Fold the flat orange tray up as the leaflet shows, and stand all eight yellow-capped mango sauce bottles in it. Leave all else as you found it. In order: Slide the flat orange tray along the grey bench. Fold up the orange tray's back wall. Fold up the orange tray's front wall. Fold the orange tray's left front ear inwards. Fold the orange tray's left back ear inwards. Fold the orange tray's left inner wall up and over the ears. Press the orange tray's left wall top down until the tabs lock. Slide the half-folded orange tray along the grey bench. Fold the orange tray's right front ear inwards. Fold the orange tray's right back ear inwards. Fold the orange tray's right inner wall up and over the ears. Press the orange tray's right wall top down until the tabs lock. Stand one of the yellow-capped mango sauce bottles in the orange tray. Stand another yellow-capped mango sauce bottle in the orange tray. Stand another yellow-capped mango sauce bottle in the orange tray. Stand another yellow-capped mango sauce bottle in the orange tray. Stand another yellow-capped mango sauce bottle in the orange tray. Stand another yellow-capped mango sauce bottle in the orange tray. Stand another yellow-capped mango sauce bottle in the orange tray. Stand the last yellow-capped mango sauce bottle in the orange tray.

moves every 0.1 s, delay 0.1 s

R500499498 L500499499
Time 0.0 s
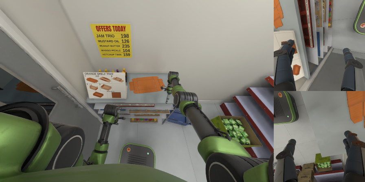C555 R574697374500600500515500599126t500425646i512574647m488574647e565610311 L456697321508587548486549414126t500575645i512426647m488426647e441651224

R498499498500502500500 L499498500501498499500
R495498499500504500500 L498496503504496499500
R490498500500509500500 L497494507505492498500
R484497501500513500500 L495490510505488497500
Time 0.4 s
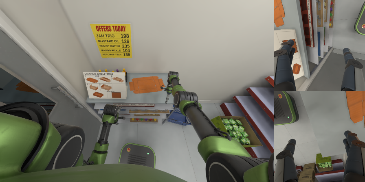C555 R573697374500600500518500598126t500425646i512574647m488574647e565610312 L456696322507586550489551414126t500575645i512426647m488426647e441651224

R480497501500518500500 L494487515504484496500
R476497502500521500500 L493484518504481495500
R475498502501522500500 L492483519504480494500
R474497503501522500500 L492482520504479494500
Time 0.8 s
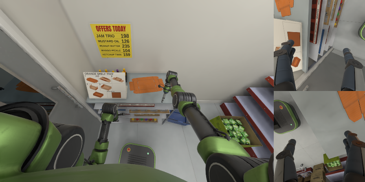C555 R566696376500600499539500592126t500425646i512574647m488574647e564611311 L454691327501583555509555417126t500575645i512426647m488426647e443651226

R475497503501523500500 L491483520504478493500
R475497503501523500500 L492482520503478492500
R474497502501523500500 L492482520503478491500
R474497503501523500500 L492482520502478491500
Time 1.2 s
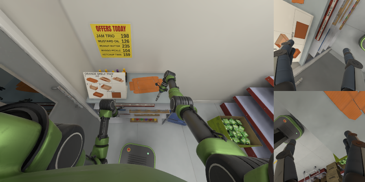C555 R557696377501600500563499578126t500425646i512574647m488574647e561616308 L451685335493581558535556425126t500575645i512426647m488426647e444652231

R475498503500523500500 L493484518502481492500
R475498503500523500500 L494487514501484493500
R475498503500522500500 L495489511501487494500
R475497503501522500500 L496490510500489495500
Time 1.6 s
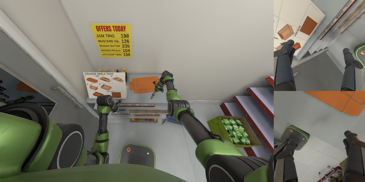C555 R548695379502600500582499557126t500425646i512574647m488574647e558621304 L448680341488581557556553436126t500575645i512426647m488426647e445653238

R475497503501523500500 L496491509500489495500
R474497503501523500500 L496491510500490494500
R475497504501523500500 L496491509500489494500
R474498504501522500500 L496491510500489494500
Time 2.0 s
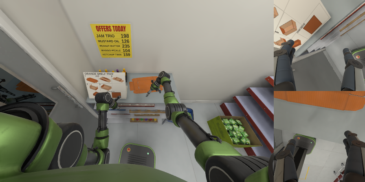C555 R539694380502600500594498533126t500425646i512574647m488574647e555625300 L447677345486582555567549444126t500575645i512426647m488426647e446654242

R475498503500523500500 L497491510499489494500
R475498503500523500500 L498492510499490494500
R476497503501522500500 L499492510498490494500
R478498503501520500500 L500493510498490494500
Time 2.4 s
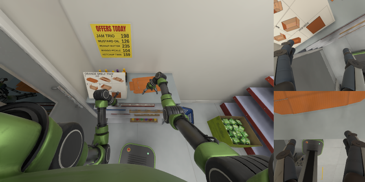C555 R530694382503600499600497505126t500425646i512574647m488574647e551628297 L445674348485584552577543453126t500575645i512426647m488426647e446654247

R482498502501516500500 L501494511497490494500
R487498502500512500500 L503495511497490494500
R492499500500507500500 L505496512496491494500
L506496512495491494500
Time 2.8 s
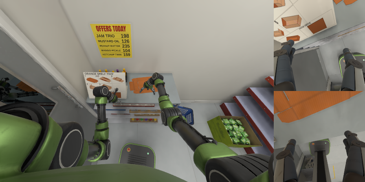C555 R524693383503600499599497487126t500425646i512574647m488574647e549630295 L446673353485587547585535462126t500575645i512426647m488426647e445654254

L507497512494491495500
L508498512494491495500
L510500513493492495500
L511500513493492495500
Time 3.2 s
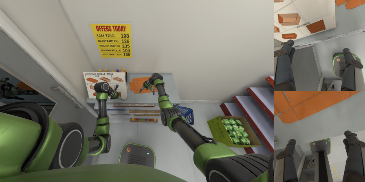C555 R523693383503600499599497485126t500425646i512574647m488574647e548630295 L448672357486591539591527469126t500575645i512426647m488426647e445653261

L512501513492493496500
L514502513491493497500
L515503514490494498500
L516504514490494498500
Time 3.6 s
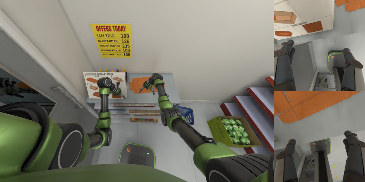C555 R523693383503600499599497485126t500425646i512574647m488574647e548630294 L453673362488595528595520475126t500575645i512426647m488426647e445652270

L520505517490491497500
L527508522491487496500
L532510526492483495500
L535511528494480495500
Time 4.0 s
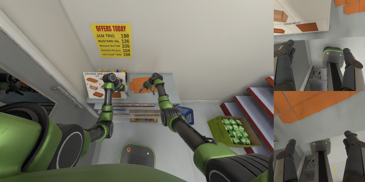C555 R523693383503600499599497485126t500425646i512574647m488574647e548630294 L460676368489598515598514485126t500575645i512426647m488426647e446649280

L535511528496479495500
L535511528497478495500
L534510528498478494500
L534510528499478494500
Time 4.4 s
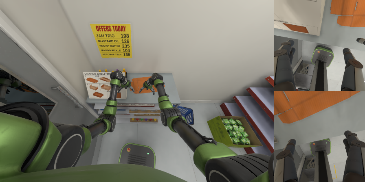C555 R523693383503600499599497485126t500425646i512574647m488574647e548630294 L472680379492599506599508510126t500575645i512426647m488426647e449645289

L534511528499478494500
L534511528499478494500
L533511526500479494500
L530510524500481494500
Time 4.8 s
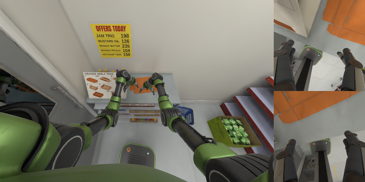C555 R523693383503600499599497485126t500425646i512574647m488574647e548631294 L484684389498600502593501536126t500575645i512426647m488426647e453641296

L524508519501485495500
L517505514501489496500
L511503507501493498500
hold
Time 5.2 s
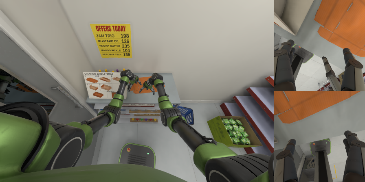C555 R523693383503600499599497485126t500425646i512574647m488574647e548631294 L492687395503600502585496552126t500575645i512426647m488426647e456638300

L502499500
hold
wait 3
R501498498
L500498498
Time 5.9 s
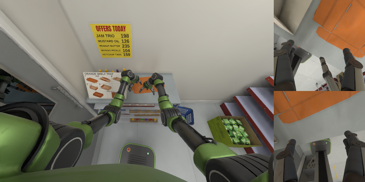C555 R523693383503600499599497485126t500425646i512574647m488574647e548631294 L493687396503600503584496553126t500575645i512426647m488426647e457638301

hold
hold
hold
B500499500
B504495503
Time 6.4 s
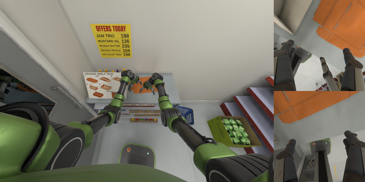C555 R524693382503600499599497485126t500425646i512574647m488574647e548631294 L493687396503600503584496553126t500575645i512426647m488426647e457638300

B509488508
B516479513
B522470517
B527462521
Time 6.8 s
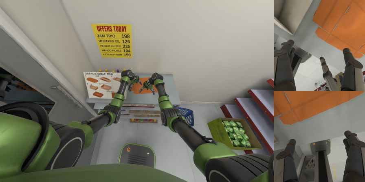C554 R525693383503600500599497485126t500425646i512574647m488574647e550631295 L494687397504600503584495553126t500575645i512426647m488426647e459638302

B532457525
L501500498500500500500 B536452529
L499499498 B539449531
B540447532
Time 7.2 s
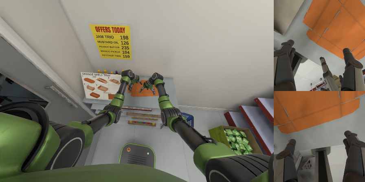C555 R524693383503600499599497485126t500425646i512574647m488574647e548630295 L493687397503600503585496553126t500575645i512426647m488426647e457638301

B541446533
B540446533
B539448531
B537451529
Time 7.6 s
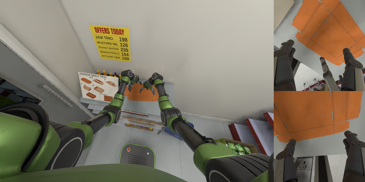C555 R524693383503600499599497485126t500425646i512574647m488574647e548631294 L493687396504600502584496553126t500575645i512426647m488426647e457638301

B533456527
B529461523
B524468519
B518475515
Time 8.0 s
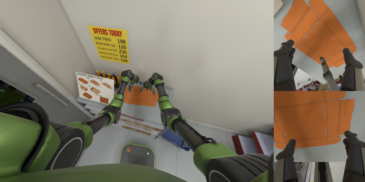C555 R523693382502600499599497485126t500425646i512574647m488574647e547631293 L492687396503600502584496553126t500575645i512426647m488426647e456638300

B512483510
B506492505
hold
hold
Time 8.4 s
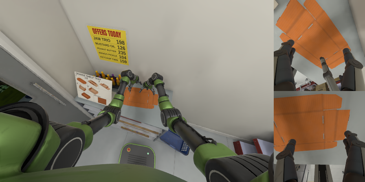C555 R523693382502600499599497485126t500425646i512574647m488574647e547631293 L492687395503600502584496553126t500575645i512426647m488426647e455638299

hold
hold
hold
L502500500
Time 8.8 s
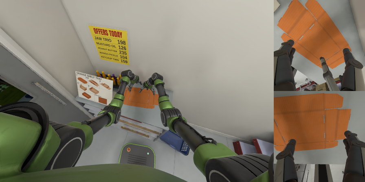C555 R524693383503600500599497485126t500425646i512574647m488574647e549631294 L493687396504600503584495553126t500575645i512426647m488426647e458638301

hold
hold
hold
hold
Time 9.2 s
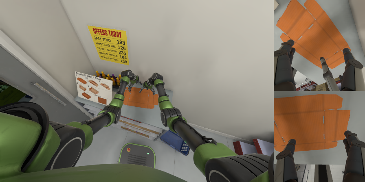C555 R523693382503600499599497485126t500425646i512574647m488574647e548631294 L493687396504600502584496553126t500575645i512426647m488426647e457638300

hold
hold
R501500499 L501500499
R500506498e500504502 L500506499e500505502
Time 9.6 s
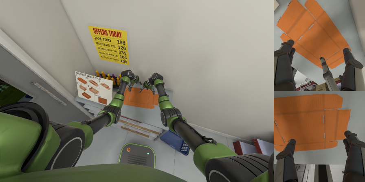C555 R524693382503600499599497485126t500425646i512574647m488574647e548631294 L493687396504600503584496553126t500575645i512426647m488426647e457638300

R500514498e500513502 L500514498e500514502
R500522498e500521502 L500522498e500521502
R500523499e500523503 L500523499e501524503
R500519499e500519503 L500519499e501519503
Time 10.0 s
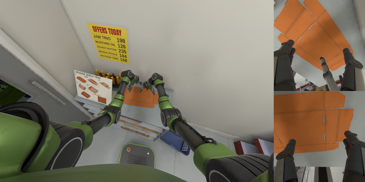C555 R524694382503600499599497485126t500425646i512574647m488574647e548630294 L493688396504600503584496553126t500575645i512426647m488426647e457637301

R500510499e500510503 L500510499e500511503
hold
hold
hold
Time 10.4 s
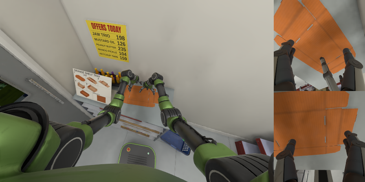C555 R523693382503600499599497485126t500425646i512574647m488574647e548631293 L493687396504600502584496553126t500575645i512426647m488426647e457638300

hold
hold
R499507501
R497515503500501501500
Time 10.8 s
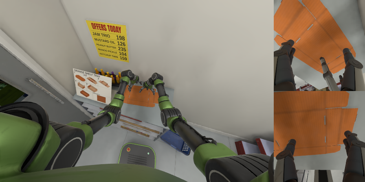C555 R524693382503600499599497485126t500425646i512574647m488574647e548631294 L493687396504600502584496553126t500575645i512426647m488426647e457638300

R495526504501501502500
R494532505501501503500
R496531504
R498525502
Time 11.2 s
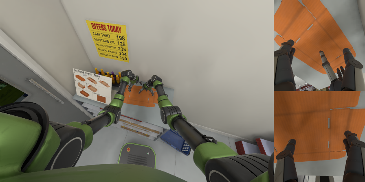C555 R522703384500600500599499484126t500425646i512574647m488574647e548628297 L493687396504600503584496553126t500575645i512426647m488426647e457638300

R500517499
R501512497
R503506492
R507504484
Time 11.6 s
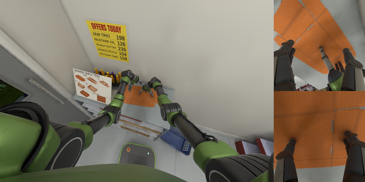C555 R521708385500600500599500484126t500425645i512574646m488574646e547625300 L493687396504600503584496553126t500575645i512426647m488426647e457638300

R512504475
R515504468499501500500 L502500500
R517504464 L508500498
R518504462 L516500496
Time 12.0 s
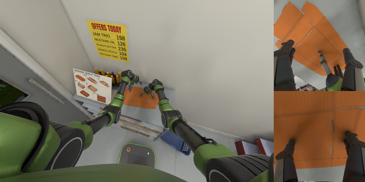C555 R525708378500600501599500484126t500424645i512574646m488574646e549632292 L493687396504600503584496553126t500575645i512426647m488426647e457638301

R518504462 L527500493
R518504462499501500500t500502501 L538501491
R518504462 L548502489
R518504463 L556502488500501500500
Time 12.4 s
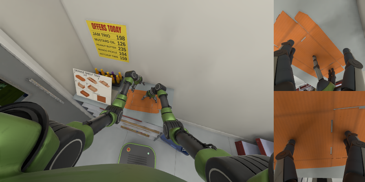C555 R531708367500600501598500483126t500424645i512574646m488574646e552642279 L503688394504600502584496553126t500575645i512426647m488426647e460638301

R518504463499501501500 L559502488
R518504463t500503501 L559501488
R517504462499501500500 L554501489
R517504462 L547501489
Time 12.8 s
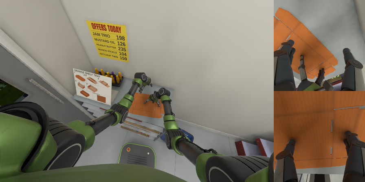C555 R537708355500600501598500482126t500424645i512575646m488575646e554648267 L523689391503600502585496553126t500575645i512426647m488426647e469635301

R517504462499501500500i500499501m500499501 L536501492
R517504463m500498501 L525500494
R517504463 L514499497
R516504464499501500500t500503502i500498501
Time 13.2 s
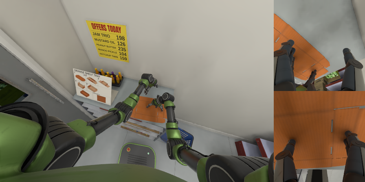C555 R543708344500600501598500481126t500424645i512575647m488575646e555651255 L535689388503600502585496553126t500575645i512426647m488426647e475632302

R514504469
R510504475i500498500 L500499499
R506506484499501499500
R502508492498500498500
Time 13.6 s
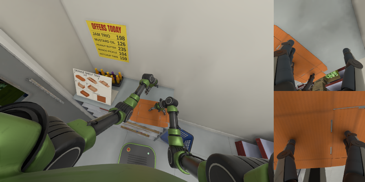C555 R547708335501600501598500480126t500424645i512574647m488574647e556653246 L536689388504600502585496553126t500575645i512426647m488426647e476631303

R500508496498500498500t500505501
R500508496
Rt500506502
hold
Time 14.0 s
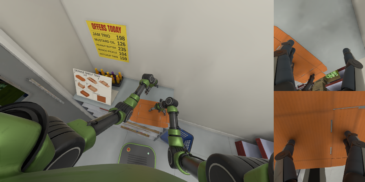C554 R547709335501600501598499480126t500423644i512574646m488574647e556653245 L536689388504600502585496553126t500575645i512426647m488426647e476631303

Rt500507503i500499501
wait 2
R501508497t500507503i500499500 L499500500500498500500
R501508498t500508503 L497500501500495500500
L495500502500491500500
R501508498t500508504 L494501504500487500500
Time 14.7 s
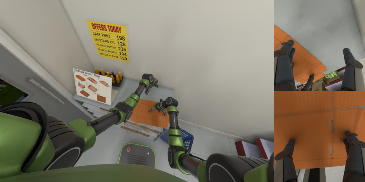C554 R547709335501600500598499480126t500423645i512574646m488574647e556653246 L536689389504600502584496554126t500575645i512426647m488426647e476632303

Rt500508504i500499501 L494505504500487500500
L495510503500488500500
L496520502500491500500
Rt500509504 L497528501500494500500
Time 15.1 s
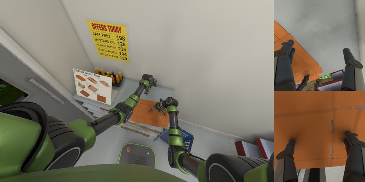C554 R547709336501600500598499480126t500424645i512574646m488574646e556653246 L534691390503600503575496566126t500575645i512426647m488426647e476632302

L498535500
L499536500
Rt500509503i500498501 L500531499
Rm500498501 L500523498
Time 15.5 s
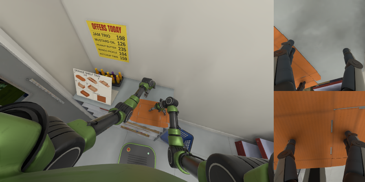C554 R547709336501600500598500480126t500424646i512575647m488574646e556653246 L533702391503600503571496570126t500575645i512426647m488426647e476632303

L500515497
Rt500509503 L499509495
L498505492
Rm500497501 L497503488
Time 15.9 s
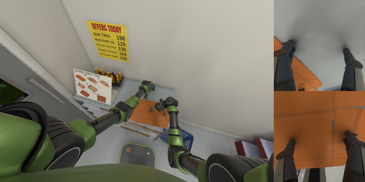C554 R547709336501600500598499480126t500424645i512575647m488575646e556653246 L533708390503600503571496570126t500575645i512426647m488426647e477631304

Ri500497501 L497503486
Rt500510503 L497503486
hold
L500505490m500493498
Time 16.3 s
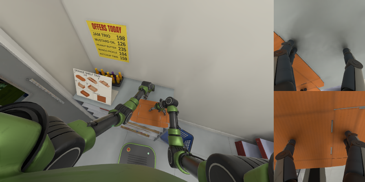C554 R547709335501600500598499480126t500425645i512575646m488575646e556653246 L532707387503600503572496569126t500575645i512426647m488432648e475634300

R502508498t500509504 L501503492m500490497
Rm500496501 L501501492m500488496
Ri500496501 L501498493m500486495
Ri500496502 L501494493m500484494
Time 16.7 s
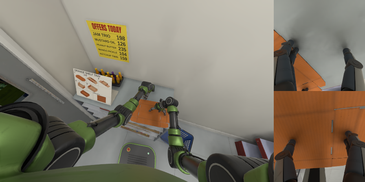C554 R548709335501600500598499481126t500425645i512575646m488575646e556653246 L532707386502600503573496568126t500575645i512426647m488435650e475635299

Ri500496502m500496502 L500488491m500482492
Rt500510504 L499483489m500480491
Ri500495502m500496502 L499481493m500499499
L499483496m500506503
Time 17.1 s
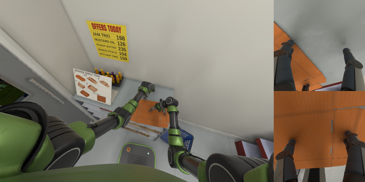C554 R547709335501600500598499481126t500424645i512574647m488574646e556653246 L532703384503600503572495569126t500575645i512426647m488420644e473637296

L500484502
Ri500496501m500496502 L502483508
L503487512
L503496512
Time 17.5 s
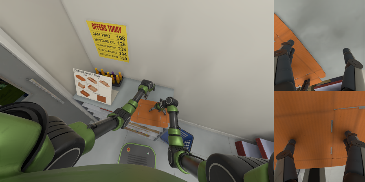C554 R548709336501600500598499481126t500424645i512574647m488574646e556653246 L532697384503600503571495570126t500575645i512426647m488425646e473638296

Rt500511504 L503508514m500501500
L503517516
L502524514
Ri500495502 L501526509
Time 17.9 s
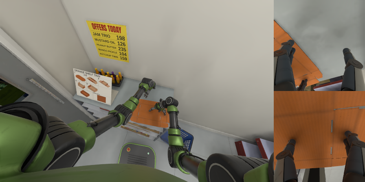C554 R547709336501600500598499481126t500425645i512574646m488574647e556653246 L533699389503600503571496570126t500575645i512426647m488426647e475634301

Rm500495502 L500522502
L500515497
L500508496
hold
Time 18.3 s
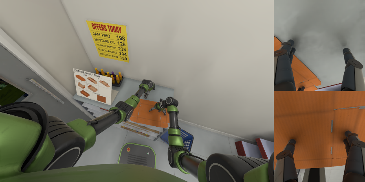C554 R547709335501600500598499481126t500425645i512574646m488574647e556653246 L533706391503600503571496570126t500575645i512426647m488426647e477631304

Rm500495501
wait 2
Rt500511504m500495502
hold
L500500501
L500501501
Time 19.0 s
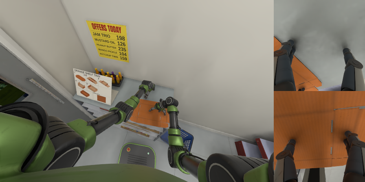C554 R547709335501600500598500481126t500425645i512574646m488574646e556653246 L533707390503600503571496570126t500575645i512426647m488426647e477631304

hold
hold
hold
L499502500
Ri500494502 L499505499500499500500
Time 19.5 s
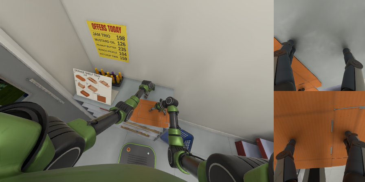C554 R547709335501600500598499481126t500425645i512574646m488574646e556653246 L533707390503600503571496570126t500575645i512426647m488426647e477631304

Ri500494503m500494503 L498505496
L497504491
Rt500512504 L497504488
L497504487
